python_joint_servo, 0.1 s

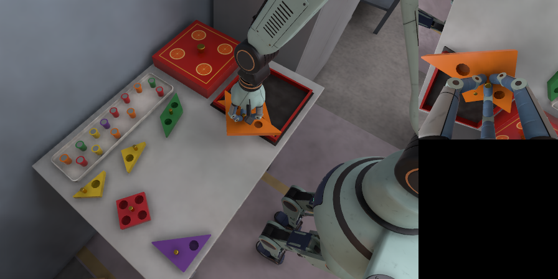R joints 5 24 127 3 22 -11, 368 -29 873, 0 1 -100, 100 8 0, 7, tips 0 -12 145, 10 5 145, -10 5 145. Torso joints 285. Base. Camera 187 365 1514, 30 -37 -88, -79 -61 -1
arm.servo_j([0.079, 0.424, 2.211, 0.047, 0.379, -0.200])
arm.gripper.move(0.007)
arm.move_thumb(0.000, -0.012, 0.145)
arm.move_index(0.010, 0.005, 0.145)
arm.move_middle(-0.010, 0.005, 0.145)
torso.move(0.285)
base.move(0.000, 0.000, 0.000)

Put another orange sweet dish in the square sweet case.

arm.servo_j([0.138, 0.444, 2.160, 0.040, 0.405, -0.565])
arm.gripper.move(0.000)
arm.move_thumb(0.000, -0.002, 0.140)
arm.move_index(-0.004, -0.002, 0.137)
arm.move_middle(0.004, -0.002, 0.137)
